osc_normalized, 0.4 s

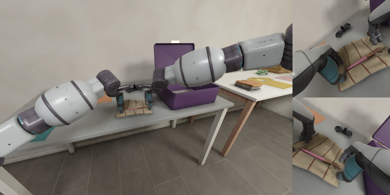R 863 -212 832, 1 4 -100, 100 -9 1, 39, tips 21 28 153, 30 87 154, 6 88 154. L 878 -26 831, 0 -3 -100, -100 9 0, 39, tips 21 -29 153, 30 -88 155, 6 -88 155. Base. Head -16 28. Camera 278 -25 1212, 85 -24 -47, -28 -96 0

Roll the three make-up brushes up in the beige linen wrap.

[0.000, 0.000, -0.016, 0.000, 0.000, 0.000, 0.33, 0.000, 0.000, 0.000, 0.000, 0.000, 0.000, 0.000, 0.000, 0.000, -0.002, -0.001, -0.024, 0.000, 0.000, 0.000, 0.35, 0.000, 0.000, 0.000, 0.000, 0.000, 0.000, 0.000, 0.000, 0.000, 0.000, 0.000, 0.000, 0.000, 0.000]
